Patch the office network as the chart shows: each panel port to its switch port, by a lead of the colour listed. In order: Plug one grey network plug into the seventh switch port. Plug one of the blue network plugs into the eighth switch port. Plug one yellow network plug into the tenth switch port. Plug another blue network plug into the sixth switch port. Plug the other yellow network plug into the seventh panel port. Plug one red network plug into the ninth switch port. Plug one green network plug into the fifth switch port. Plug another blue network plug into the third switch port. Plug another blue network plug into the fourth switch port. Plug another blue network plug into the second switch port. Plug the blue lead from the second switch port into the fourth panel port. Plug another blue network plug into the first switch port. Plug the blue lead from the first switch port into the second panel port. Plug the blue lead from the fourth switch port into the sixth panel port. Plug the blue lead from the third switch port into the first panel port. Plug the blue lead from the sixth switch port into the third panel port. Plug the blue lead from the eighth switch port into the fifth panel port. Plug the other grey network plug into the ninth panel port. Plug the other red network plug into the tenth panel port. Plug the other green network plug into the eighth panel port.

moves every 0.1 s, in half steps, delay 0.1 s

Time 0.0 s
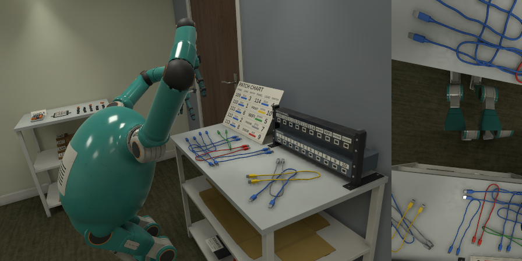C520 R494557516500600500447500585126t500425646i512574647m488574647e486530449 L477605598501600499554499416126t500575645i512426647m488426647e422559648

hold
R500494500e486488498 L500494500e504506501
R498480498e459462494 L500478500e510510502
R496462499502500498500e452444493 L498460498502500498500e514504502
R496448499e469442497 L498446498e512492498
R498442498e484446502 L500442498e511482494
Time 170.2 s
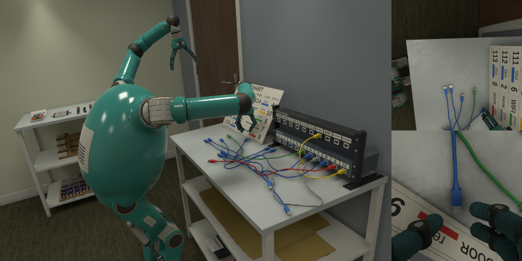C520 R556636598499600503410498544026t500478646i512521647m488521647e540578524 L479544650512598514594484532126t500575645i512426647m488426647e409520665

hold
R499524496502498500500
R497546492
R495552493
R497544496502500498500
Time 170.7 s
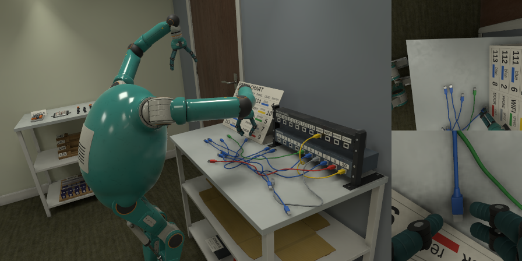C520 R556644597499600504410498543026t500478646i512521647m488521647e540582523 L479544650512598514594484532126t500575645i512426647m488426647e409521665

R498538498
R498530498
R500516500
R500506500
R500506500t500505500i500495500m500495500
hold
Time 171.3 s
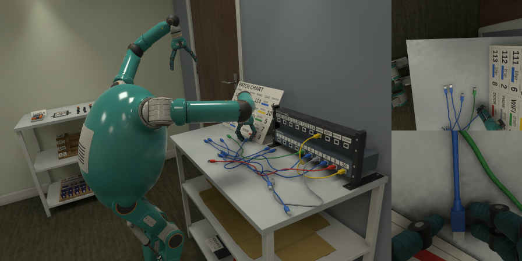C520 R556649597501600504410499544025t500478646i512521647m488521647e539585522 L479544650512598514594484532126t500575645i512426647m488426647e409520665

Rt500505500i500494500m500495500
Rt500505500i500494500m500495500
Rt500505500i500495500m500495500
Rt500505500i500494500m500495500
Rt500501500i500499500m500494500
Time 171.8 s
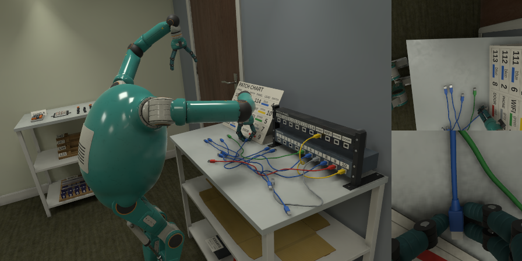C520 R556649597501600504410499544012t500484646i512514647m488514647e539585522 L479544650512598514594484532126t500575645i512426647m488426647e409520665

Rt500512495i500490496m500491496
Rt500525487i500481491m500482491
Rt500533479i500474486m500475486
hold
Rt500531481
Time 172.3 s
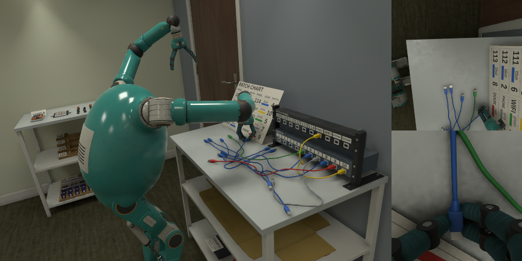C520 R556650597500600504410498543008t500487645i512512646m488511646e539585522 L479544650512598514594484532126t500575645i512426647m488426647e409521665

Rm500475486
hold
hold
hold
hold
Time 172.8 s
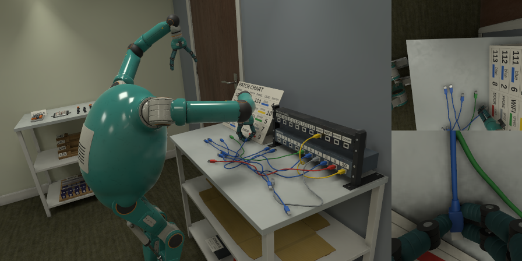C520 R556650597500600504410498543007t500487644i512512646m488512646e539585522 L479544650512598514594484532126t500575645i512426647m488426647e409520665

hold
hold
hold
hold
hold
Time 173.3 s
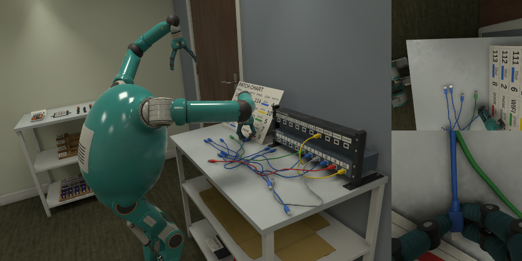C520 R556650597500600505410498543007t500487644i512512646m488512646e539585522 L479544650512598514594484532126t500575645i512426647m488426647e409520665

hold
R499476496
R497446492500504500500
R496422484502512500500
R490418471502520500500e511456466
